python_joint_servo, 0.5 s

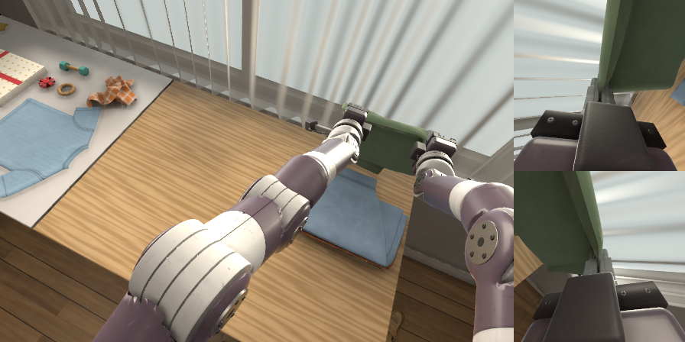R joints -5 76 -9 72 12 -31 -98, 791 -151 280, 95 -2 -31, 31 0 95, 8. L joints -15 64 42 13 -132 16 47, 795 46 280, 95 -3 -32, -32 1 -95, 8. Torso joints 822. Base. Camera 154 78 847, 52 19 -83, 41 -91 5
right.servo_j([-0.085, 1.323, -0.156, 1.258, 0.202, -0.547, -1.714])
right.gripper.move(0.008)
left.servo_j([-0.255, 1.115, 0.740, 0.235, -2.300, 0.282, 0.824])
left.gripper.move(0.008)
torso.move(0.822)
base.move(0.000, 0.000, 0.000)

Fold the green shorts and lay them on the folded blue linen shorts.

right.servo_j([-0.086, 1.370, -0.138, 1.234, 0.192, -0.590, -1.701])
right.gripper.move(0.004)
left.servo_j([-0.256, 1.185, 0.714, 0.231, -2.399, 0.315, 0.926])
left.gripper.move(0.005)
torso.move(0.825)
